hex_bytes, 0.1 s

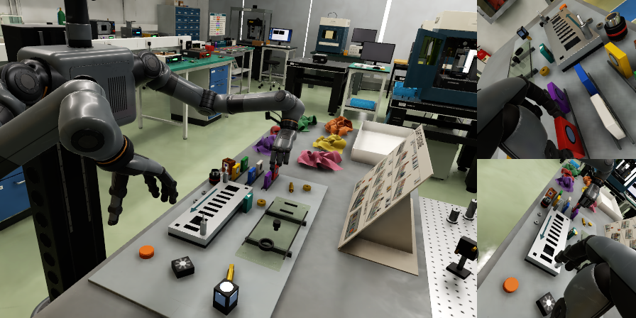R -171 360 562, -1 100 -1, 54 1 84, 96, tips 17 -13 122, 29 106 123, 6 107 125, -18 107 121. L 174 489 1071, 1 100 0, 29 0 96, 23, tips 15 -19 123, 26 -72 125, 6 -44 67, -13 -40 59. Base. Camera 545, 3 40 92, 100 -7 0

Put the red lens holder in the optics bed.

8008008008008008000008008008008008008008008008008008008008067FB7C2800800800EA4800800800800800800800800800800800800800800800
